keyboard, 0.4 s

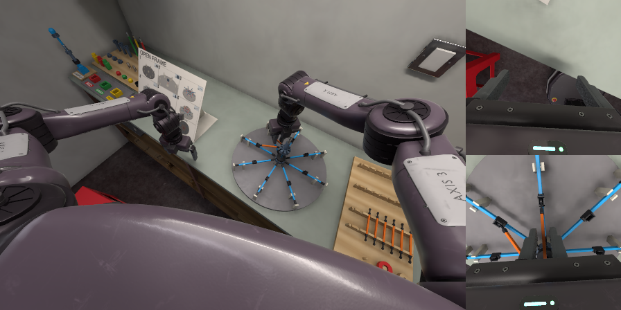R 196 624 438, 0 100 0, 99 0 16, 20. L -219 654 386, 0 100 0, 96 0 -26, 110. Base. Camera 1482, 0 86 50, 100 0 0

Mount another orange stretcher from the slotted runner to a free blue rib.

R> d40 r58 s11 i3 e3
